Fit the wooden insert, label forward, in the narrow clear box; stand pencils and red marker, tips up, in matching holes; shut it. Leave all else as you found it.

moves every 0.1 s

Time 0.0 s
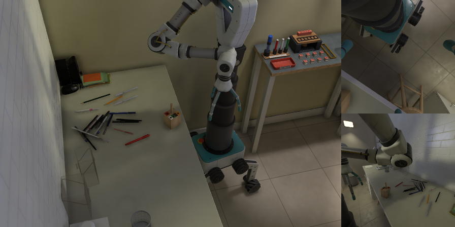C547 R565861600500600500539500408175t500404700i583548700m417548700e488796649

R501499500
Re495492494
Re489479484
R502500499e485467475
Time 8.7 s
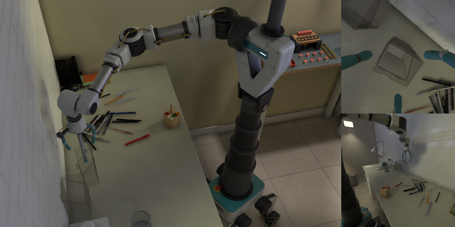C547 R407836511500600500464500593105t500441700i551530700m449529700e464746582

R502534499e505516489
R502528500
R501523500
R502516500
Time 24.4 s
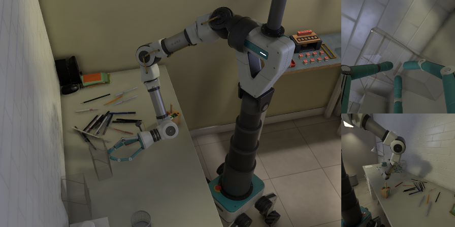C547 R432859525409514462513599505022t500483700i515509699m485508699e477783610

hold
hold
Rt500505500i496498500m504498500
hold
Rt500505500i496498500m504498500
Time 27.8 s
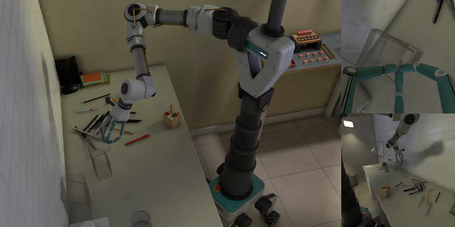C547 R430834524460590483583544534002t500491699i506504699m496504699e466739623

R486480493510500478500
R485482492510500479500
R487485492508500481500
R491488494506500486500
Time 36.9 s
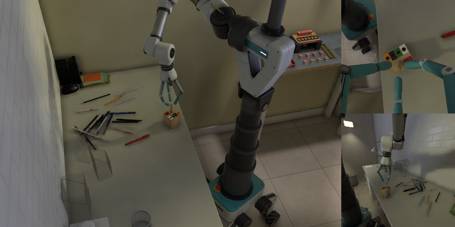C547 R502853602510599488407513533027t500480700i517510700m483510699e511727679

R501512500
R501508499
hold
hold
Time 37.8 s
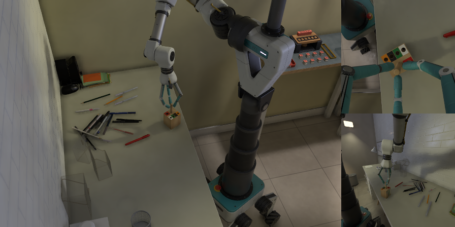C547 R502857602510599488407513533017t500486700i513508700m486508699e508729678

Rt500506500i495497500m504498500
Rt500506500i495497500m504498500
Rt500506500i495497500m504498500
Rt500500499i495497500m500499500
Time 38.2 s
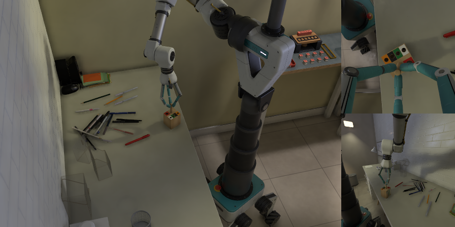C547 R502857602510599488407513533009t500490701i508505700m489507700e508729678

Rt500504499i497498499m503498499
Rt500508497i492495496m509495497
Rt500510497i492495496m511494496
Ri492495496
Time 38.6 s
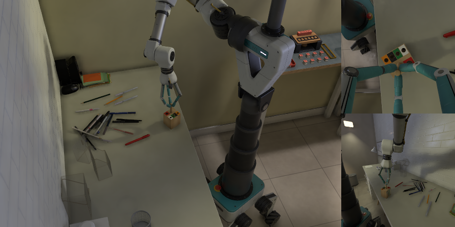C547 R502857602510599488407513533007t500491700i507504700m489507700e508729678

R501497499
R501493500
R502487500m509493496e513497508
R502481499
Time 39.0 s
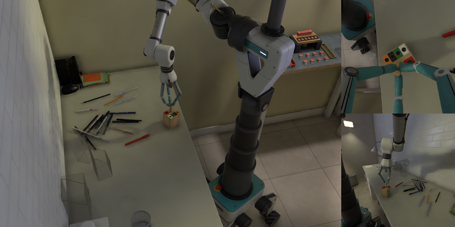C547 R502854602510599488407513533007t500491700i507504700m489507700e510728679

R501475498
R497471494500503500500t500509497i490495496m511492496
R491471488500508500500t500510496i489494495m512491495
R484473479500515500500t500511496i488494495m513490494
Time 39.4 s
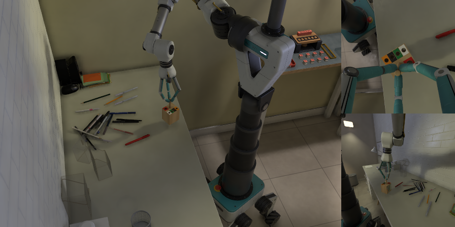C547 R500845599509599487409513539007t500492699i507504699m489507700e514727681

R477475471500521500500
R472476464500525499500
R469477462500527500500
R469477461500528500500
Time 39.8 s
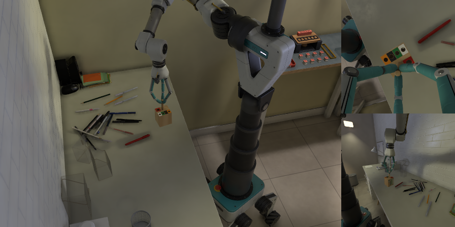C547 R489837588505599486424513564007t500492699i507505699m489507700e507729678

R469476461500528500500
R469476461500528500500
R468475460499528501500
R468476460499528501500
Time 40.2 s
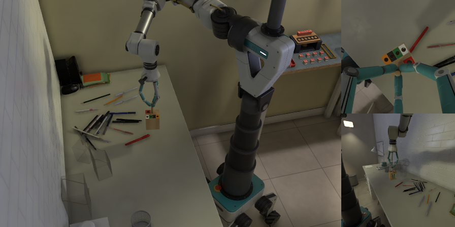C547 R477829574500599484449514585007t500492699i507505699m489507700e497733670

R468478460499528501500
R468481460500528500500
R468485459500528500500
R468488459500528501500e470505464
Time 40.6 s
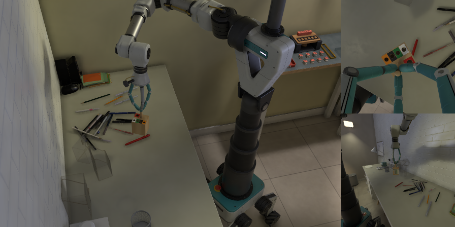C547 R465824561495599485480514597007t500492699i507505699m489507700e485735659

R467490459500528501500e471501461
R467491459500528501500e473501460
R466492458500528501500e474501457
R466494457500528501500
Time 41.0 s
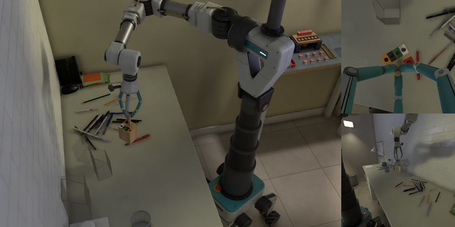C547 R452821547490599488514513598007t500492699i507505699m489507700e475736644

R466494456499528501500
R466493457499528501500
R468493459499527501500
R473494465500523501500
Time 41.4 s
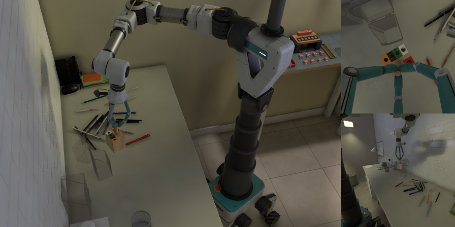C547 R440820532487599491545514588007t500492699i507505699m489507700e467737627

R480495474500517501500
R488496484500511501500
hold
hold
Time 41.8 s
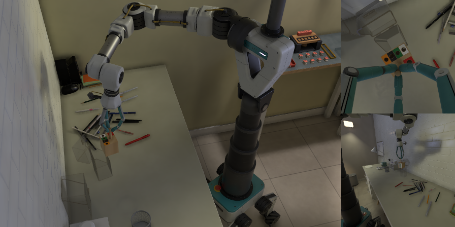C547 R435819527485599493556514582007t500492699i507505699m489507700e464737618

hold
Rt499509497i488494495
hold
hold
hold
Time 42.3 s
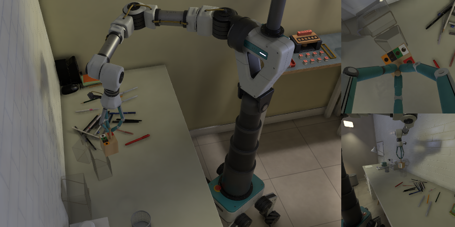C547 R435819527485599493556514582007t500492700i507504699m489507700e464737618

hold
R502498501
hold
hold
hold
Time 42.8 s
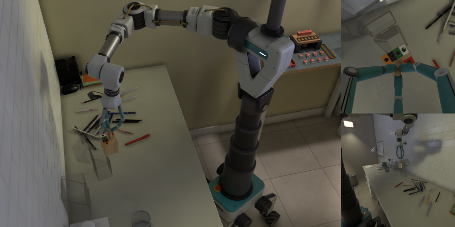C547 R435819527485599493555514582007t500492700i507504699m489507700e465737619

hold
R498499498500500499500
R493499495
R484500491500501498500
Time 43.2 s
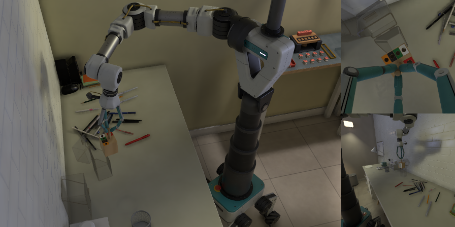C547 R433819527486599493556513582007t500491700i507504699m489507700e464738618

R477502487501501497500
R474505486t499510497i489495496
R476508487
R482512491
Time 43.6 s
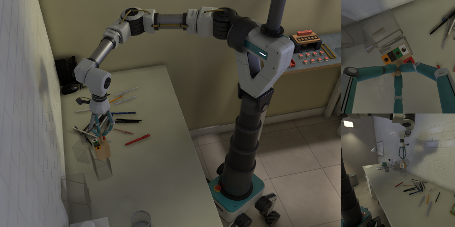C547 R424822522489599494557511582007t500492700i507505700m489507700e463739610

R489515494
R495520497
R499524499
R501527500
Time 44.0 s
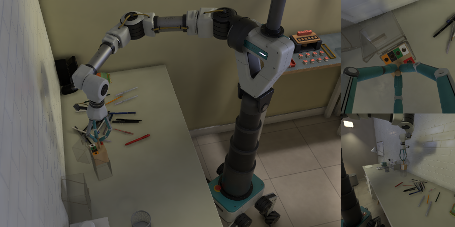C547 R422829521489599494557511582007t500492700i507505700m489507700e463742607

R502530500e501511496
R502534500
R503536500
R503537500
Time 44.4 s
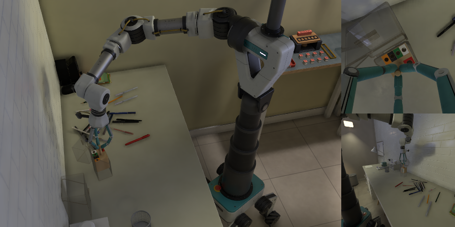C547 R422842521489599494557511582007t500492700i507505700m489507700e463746606

R502536500
R502532500
R502525500
R502517500
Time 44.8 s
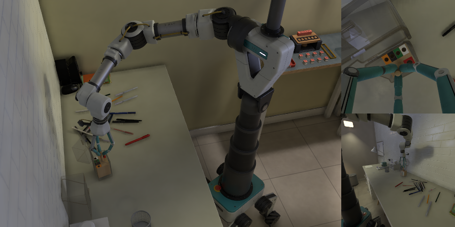C547 R422853521489599494557511582007t500492700i507505700m489507700e464752603

R501511501
R501506501
R502503500
hold
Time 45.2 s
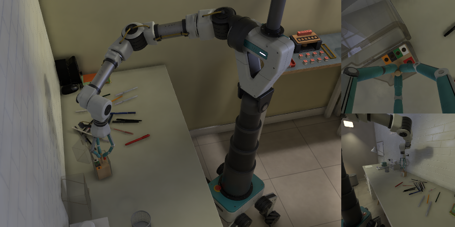C547 R422856521489599494557511582007t500492700i507505700m489507700e464753603

hold
hold
R502499500500500499500t500505498i495497498m507495497
Rt500501500i500500501m500500501
Rt500499500i501501500m499500500
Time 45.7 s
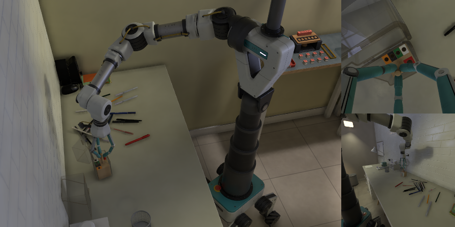C547 R422856521490599494557511582009t500491700i508505700m488508700e464753603

Rt500498500i501501500m499501500
Rt500498500i501501499m498501499
R501499500t500497500i502501500m498501500
Rt500497500i503502500m498501500
Ri502501500
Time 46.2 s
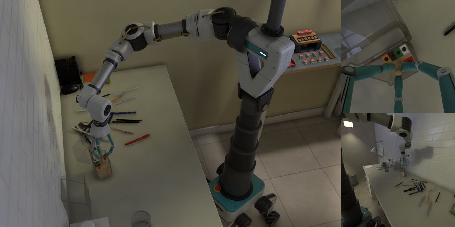C547 R422856521490599494557511582016t500487700i511507700m486509700e464754603

Rt500498500m501499500
hold
R502497500
R502494500
R502489500
R503482501
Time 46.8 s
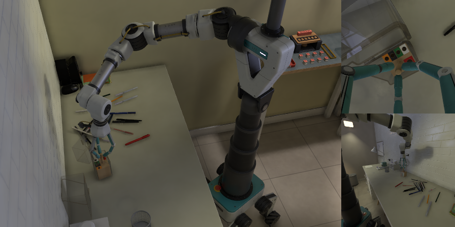C547 R422855521490599494557511582016t500485700i512507700m487508700e464753603

R506474502
R511466505
R514466506
R513471506
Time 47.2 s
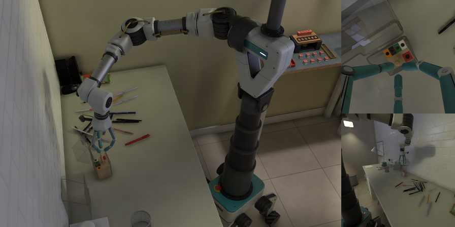C547 R425845522489599494557511582016t500485700i512507700m487508700e464748607

R510481504
R506489502
hold
hold
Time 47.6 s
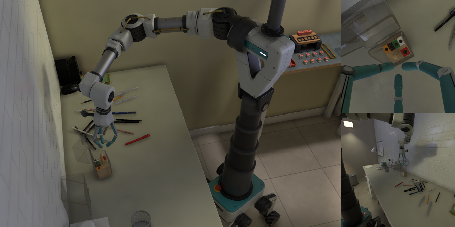C547 R427840524489599494557511582016t500485700i512507700m487508700e464747610

hold
hold
R501501507500498499500t500498500i503501500m498501500
R499504516500495498500
R497508533500491496500
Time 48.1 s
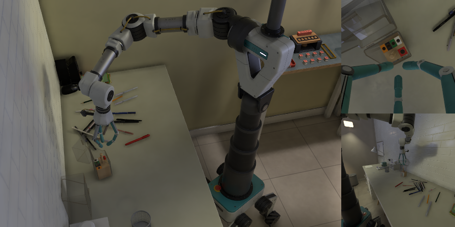C547 R427841527491599494554510584020t500483700i514508700m486509700e464747611

R495511547499486493500
R494514558499483492500
R494516564498482492500
R494517565498482493500
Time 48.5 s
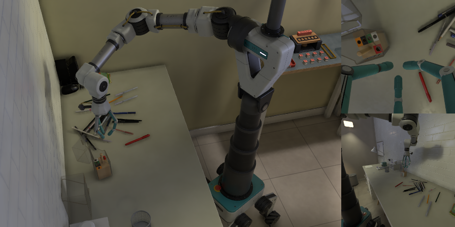C547 R425847546502600492538507592021t500483700i515508700m485509700e467748624

R494517566498482494500
R494517565498482496500
R494517565497482497500e514498532
R495517565498481499500
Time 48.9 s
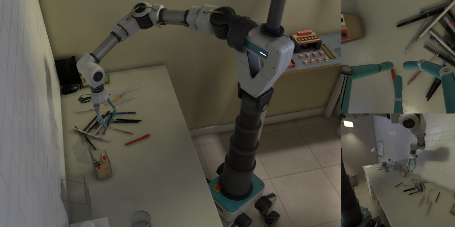C547 R423853569509599490517508598021t500483700i515508700m485509700e472748637

R495517566498481500500
R496517564499481501500
R496516563499482501500
R497516563499481502500
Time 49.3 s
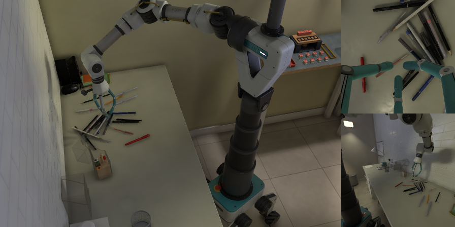C547 R422860591511599490495510599021t500483700i515508700m485509700e478747646

R497516564500481503500
R497516564501480505500
R497516564501479506500
R497516564502478506500
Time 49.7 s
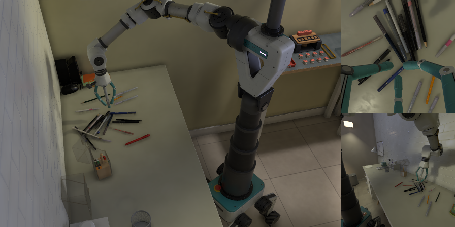C547 R420866614507599493471509595021t500483700i515508700m485509700e483746654

R497516564503477506500
R498516562504477506500
R498515558504478506500
R499511546503482505500
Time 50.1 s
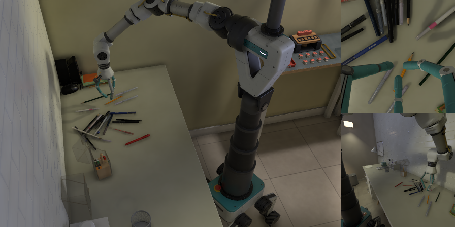C547 R419872636502600498446502584021t500483700i515508700m485509700e486745659

R500507533502487504500
R501503517502492502500
hold
R501499501
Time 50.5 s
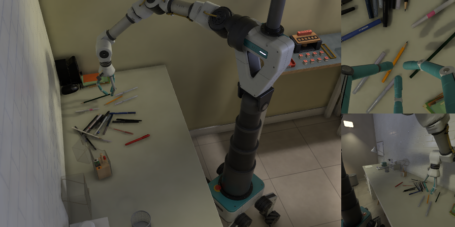C547 R418874642500600500438500579021t500483700i515508700m485509700e488745660

R501499499500500500500
hold
R502498500
hold
R501500498
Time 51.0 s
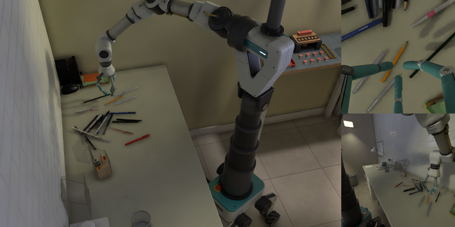C547 R418874642500600500438500579021t500483700i515508700m485509700e488745660

R498505495
R493513492
R488522488500501500500
R488525488
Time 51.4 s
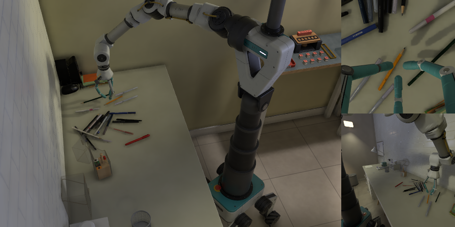C547 R415880639500600500439500579021t500483700i515508700m485509700e485749656

R491524490
R496519495
R500515498
R501510499
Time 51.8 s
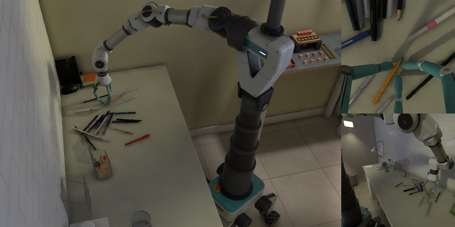C547 R413887638500600500439500579021t500483700i515508700m485509700e483757650

R502506499
R502503499
hold
Rt500499500
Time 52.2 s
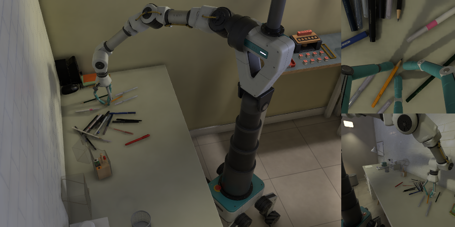C547 R413888638500600500439500579021t500483700i514508700m485509700e482758649

Ri501500500
Rm499500500
Rt500499500i501501500
Rt500503500i498499500m502498500
Rt500505500i496498500m504498500
hold
Rt500505500i496497500m504498500
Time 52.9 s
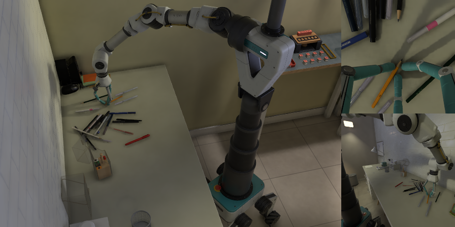C547 R413888638500600500439500579013t500487699i511507699m488507699e482758649

Rt500505500i496498500m504498500
Ri496498500m504498500
Rt500499500i496498500m504497500
Rt500499500i501500500m504497500
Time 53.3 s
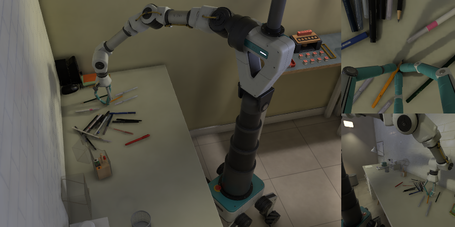C547 R413888638500600500439500579007t500490700i508505699m492506699e482758649

Rm504497500
Rm504497500
Rm504497500
Rt500503499i497498499m502498499
Rt500507498i492495497m507495497
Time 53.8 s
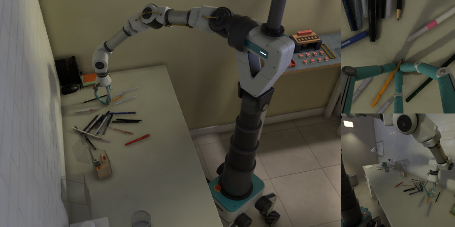C547 R413888638500600500439500579005t500489699i508505699m495504699e482758649

Ri491495496m507495496
Rt500507498m507494497
Ri494496498
hold
R502499500
R502497500
R502493500
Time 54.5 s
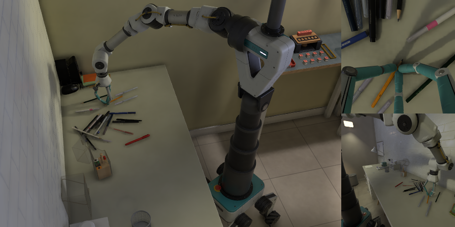C547 R413888638500600500439500579002t500491699i506504698m496504699e482758649

R502487500
R503478500
R503471499
R502465500
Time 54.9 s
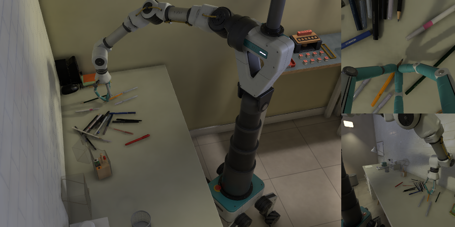C547 R413881638500600500439500579001t500491699i506504699m496504699e483754652

R502464499
R502470499
R502478499
R502487499
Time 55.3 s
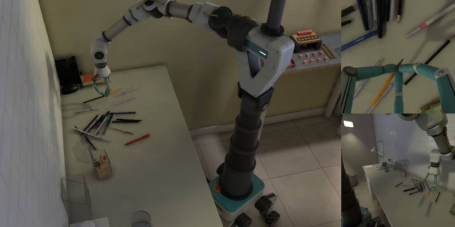C547 R413872638500600500439500579001t500491699i506504699m496504699e485747657

hold
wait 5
R501498499
hold
hold
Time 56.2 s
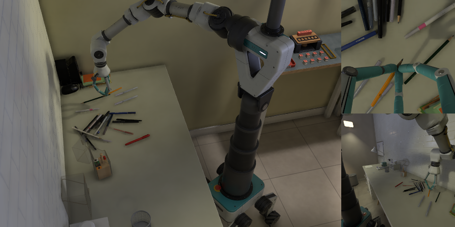C547 R413871638500600500439500579001t500491699i506504699m496504699e485747657

hold
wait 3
Re501510499
hold
Re503513500
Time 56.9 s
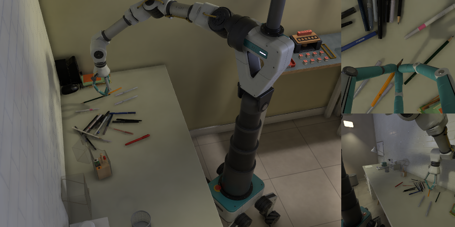C547 R413871638500600500439500579001t500491699i506504699m496504699e486748657

Re505514501
hold
Re504514500
Re505514500
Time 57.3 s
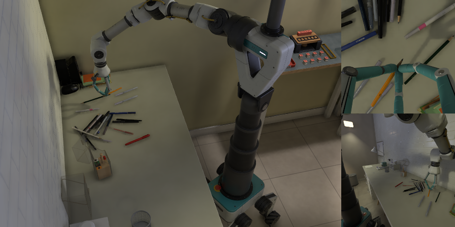C547 R413871637500600500439500579001t500491699i506504699m496504699e487751658

R502498500e505516500
Re505516500
Re504518499
R502498499e506519499
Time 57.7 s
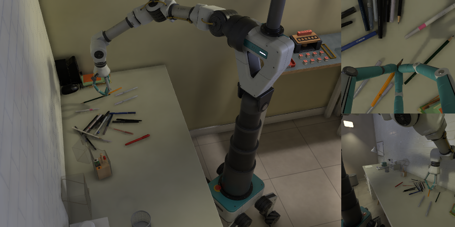C547 R413871637500600500439500579001t500491699i506504699m496504699e489754659

Re507520499
Re508522499
Re508523498
Re508524497
